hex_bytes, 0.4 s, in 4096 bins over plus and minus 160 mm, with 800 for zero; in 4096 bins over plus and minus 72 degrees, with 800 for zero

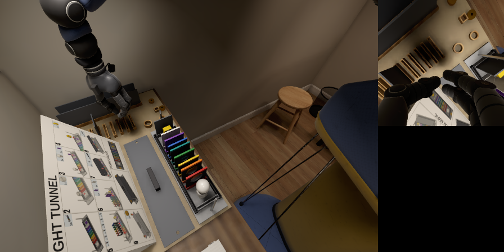R -271 499 473, 8 100 -1, 97 -8 -21, 2, tips 0 -12 174, 15 13 177, -15 13 177. Base. Camera 663, 1 78 62, 100 -1 0

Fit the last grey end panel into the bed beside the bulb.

7AD3A07EA8098214F1F188007D381C80081681080081280C800800800
